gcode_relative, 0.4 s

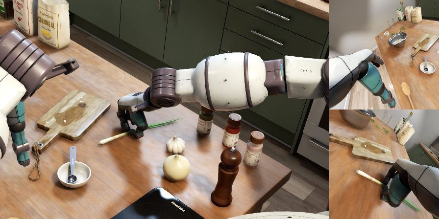R 821 -418 -1, 0 0 -100, 98 -22 0, 0, tips 24 45 133, 27 68 135, 9 54 87. L 717 53 294, 0 0 -100, -100 0 0, 119, tips 22 14 152, 30 -130 154, 6 -130 154. Camera 46 421 904, 50 -64 -58, -74 -67 10

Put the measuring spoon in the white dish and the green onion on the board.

T1 G91 G1 X0.0 Y0.3 Z16.3 A0.0 B0.0 C0.0 S0.4
T1 M100 (middle) 0.0 0.1 -1.2
